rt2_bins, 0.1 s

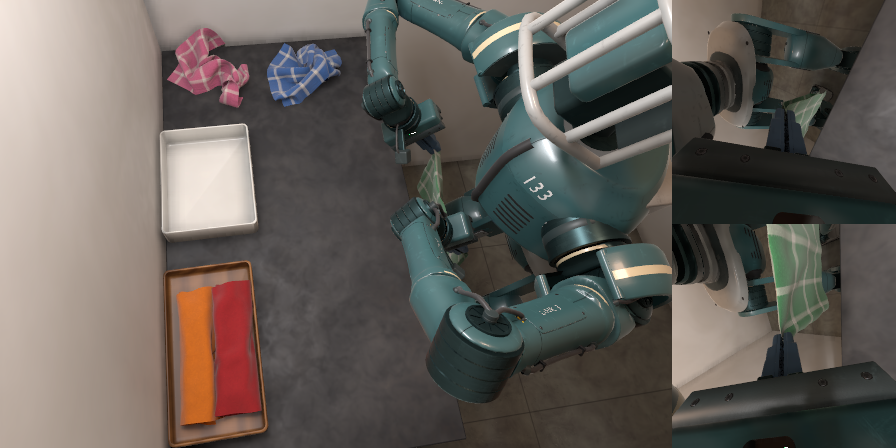R 166 -178 160, -61 5 -79, 79 1 -61, 3. L 167 48 158, -60 -3 -80, 80 -1 -60, 3. Camera 511 372 1063, -12 -40 -91, -99 15 6

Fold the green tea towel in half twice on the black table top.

0 127 128 118 128 130 128 255 127 128 118 129 130 128 255
